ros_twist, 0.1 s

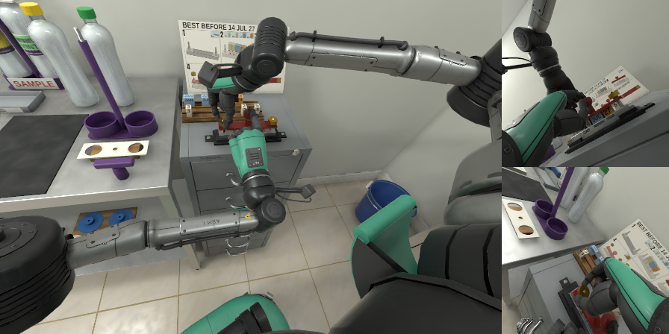R 524 -211 923, 1 0 -100, 98 19 1, 10, tips 17 29 125, 15 63 126, 6 45 70, -10 41 63, -21 41 56. L 475 -256 895, 86 -25 -45, -44 10 -89, 0, tips 32 -78 94, 29 -110 121, 6 -40 64, -10 -37 59, -22 -38 55. Base. Head -31 40. Camera 157 -43 1223, 51 -40 -76, -50 -86 10

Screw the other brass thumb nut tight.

right_twist: {linear: {x: 0.000, y: 0.000, z: 0.000}, angular: {x: 0.00, y: 0.00, z: 0.00}}
right_gripper: {position: 0.017}
right_thumb: {thumb_x: -0.018, thumb_y: -0.009, thumb_z: 0.001}
right_index: {index_x: 0.011, index_y: 0.004, index_z: 0.000}
right_middle: {middle_x: 0.000, middle_y: 0.000, middle_z: 0.000}
right_ring: {ring_x: 0.000, ring_y: 0.000, ring_z: 0.000}
right_little: {little_x: 0.000, little_y: 0.000, little_z: 0.000}
left_twist: {linear: {x: 0.000, y: 0.000, z: 0.000}, angular: {x: 0.00, y: 0.00, z: 0.00}}
left_gripper: {position: 0.000}
left_thumb: {thumb_x: 0.000, thumb_y: 0.000, thumb_z: 0.000}
left_index: {index_x: 0.000, index_y: 0.000, index_z: 0.000}
left_middle: {middle_x: 0.000, middle_y: 0.000, middle_z: 0.000}
left_ring: {ring_x: 0.000, ring_y: 0.000, ring_z: 0.000}
left_little: {little_x: 0.000, little_y: 0.000, little_z: 0.000}
cmd_vel: {linear: {x: 0.000, y: 0.000}, angular: {z: 0.00}}
head: {pan: 0.00, tilt: 0.00}
